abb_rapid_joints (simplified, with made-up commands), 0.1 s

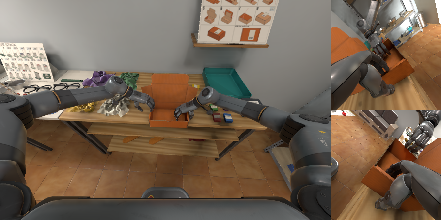R joints 52 55 -72 75 -59 52 99, 543 -118 818, 1 3 -100, 2 100 3, 68, tips 17 5 124, 27 89 124, 6 89 125, -16 89 121. L joints 68 61 -91 78 -31 50 85, 561 117 884, 2 -17 -99, 2 99 -17, 42, tips 17 -18 124, 26 -76 124, 6 -76 124, -15 -77 121. Torso joints 647. Base. Head 0 50. Camera 122 0 1398, 64 0 -76, 0 -100 0
T_ROB_R: MoveAbsJ [52.2,55.1,-71.9,75.0,-59.4,52.1,99.3], v10, fine, tool0;
T_ROB_R: g_MoveTo 67.6;
T_ROB_R: Set_thumb [16.7,5.1,124.3];
T_ROB_R: Set_index [27.4,88.9,124.3];
T_ROB_R: Set_middle [5.6,89.5,124.9];
T_ROB_R: Set_ring [-16.3,88.8,120.8];
T_ROB_L: MoveAbsJ [67.7,61.3,-90.8,77.9,-31.3,50.1,84.9], v10, fine, tool0;
T_ROB_L: g_MoveTo 41.7;
T_ROB_L: Set_thumb [17.1,-17.7,123.5];
T_ROB_L: Set_index [26.1,-75.5,124.4];
T_ROB_L: Set_middle [5.6,-76.4,124.1];
T_ROB_L: Set_ring [-15.2,-76.6,120.7];
Set_torso [647.2];
Set_base [0.0,0.0,0.0];
Set_head [0.1,50.1];

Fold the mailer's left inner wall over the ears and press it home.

T_ROB_R: MoveAbsJ [53.7,57.8,-72.2,78.9,-60.4,52.8,102.8], v200, fine, tool0;
T_ROB_R: g_MoveTo 55.8;
T_ROB_R: Set_thumb [16.7,10.9,123.3];
T_ROB_R: Set_index [26.4,77.7,124.3];
T_ROB_R: Set_middle [5.6,81.4,124.6];
T_ROB_R: Set_ring [-15.3,78.7,120.8];
T_ROB_L: MoveAbsJ [71.6,62.8,-92.3,81.1,-34.3,49.6,90.2], v200, fine, tool0;
T_ROB_L: g_MoveTo 35.0;
T_ROB_L: Set_thumb [17.1,-21.3,123.5];
T_ROB_L: Set_index [26.1,-72.9,124.4];
T_ROB_L: Set_middle [5.6,-74.0,124.8];
T_ROB_L: Set_ring [-14.7,-71.5,120.7];
